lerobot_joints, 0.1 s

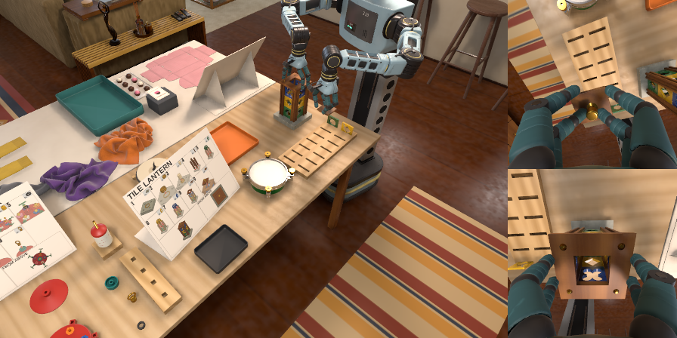R joints 87 8 -85 75 -94 94 -35, 492 28 225, 0 1 -100, 22 -98 0, 103, tips 19 -59 131, 19 60 132, -19 60 132, -19 -59 132. L joints 90 49 -80 78 -92 100 -64, 552 303 271, 0 0 -100, -6 -100 0, 33, tips 19 25 131, 19 -25 131, -19 -14 129, -19 14 129. Torso joints 749. Base. Camera 1403 1185 1157, -35 -60 -72, -86 51 -1
{"right_j1.pos": 87.5, "right_j2.pos": 7.6, "right_j3.pos": -84.8, "right_j4.pos": 75.4, "right_j5.pos": -94.0, "right_j6.pos": 93.5, "right_j7.pos": -35.2, "right_grip.pos": 92, "right_thumb_x.pos": 18.7, "right_thumb_y.pos": -59.2, "right_thumb_z.pos": 131.3, "right_index_x.pos": 18.6, "right_index_y.pos": 59.5, "right_index_z.pos": 131.5, "right_middle_x.pos": -18.6, "right_middle_y.pos": 59.6, "right_middle_z.pos": 131.6, "right_ring_x.pos": -18.6, "right_ring_y.pos": -59.3, "right_ring_z.pos": 131.8, "left_j1.pos": 90.0, "left_j2.pos": 48.5, "left_j3.pos": -79.8, "left_j4.pos": 77.9, "left_j5.pos": -92.3, "left_j6.pos": 99.9, "left_j7.pos": -64.1, "left_grip.pos": 30, "left_thumb_x.pos": 18.6, "left_thumb_y.pos": 24.8, "left_thumb_z.pos": 131.4, "left_index_x.pos": 18.6, "left_index_y.pos": -24.6, "left_index_z.pos": 131.0, "left_middle_x.pos": -18.6, "left_middle_y.pos": -14.4, "left_middle_z.pos": 128.9, "left_ring_x.pos": -18.6, "left_ring_y.pos": 14.1, "left_ring_z.pos": 129.1, "t1.pos": 748.6, "forward.pos": 0.0, "left.pos": 0.0, "turn_left.pos": 0.0}

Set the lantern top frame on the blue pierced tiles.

{"right_j1.pos": 87.4, "right_j2.pos": 7.7, "right_j3.pos": -84.9, "right_j4.pos": 75.5, "right_j5.pos": -94.1, "right_j6.pos": 93.4, "right_j7.pos": -35.3, "right_grip.pos": 84, "right_thumb_x.pos": 18.7, "right_thumb_y.pos": -60.2, "right_thumb_z.pos": 131.3, "right_index_x.pos": 18.6, "right_index_y.pos": 58.5, "right_index_z.pos": 131.6, "right_middle_x.pos": -18.6, "right_middle_y.pos": 58.6, "right_middle_z.pos": 131.6, "right_ring_x.pos": -18.6, "right_ring_y.pos": -60.3, "right_ring_z.pos": 131.8, "left_j1.pos": 90.0, "left_j2.pos": 48.5, "left_j3.pos": -79.8, "left_j4.pos": 77.8, "left_j5.pos": -92.3, "left_j6.pos": 99.9, "left_j7.pos": -64.1, "left_grip.pos": 30, "left_thumb_x.pos": 18.6, "left_thumb_y.pos": 24.8, "left_thumb_z.pos": 131.4, "left_index_x.pos": 18.6, "left_index_y.pos": -24.9, "left_index_z.pos": 131.0, "left_middle_x.pos": -18.6, "left_middle_y.pos": 2.1, "left_middle_z.pos": 121.2, "left_ring_x.pos": -18.6, "left_ring_y.pos": -2.4, "left_ring_z.pos": 121.3, "t1.pos": 748.6, "forward.pos": 0.0, "left.pos": -0.1, "turn_left.pos": 0.0}
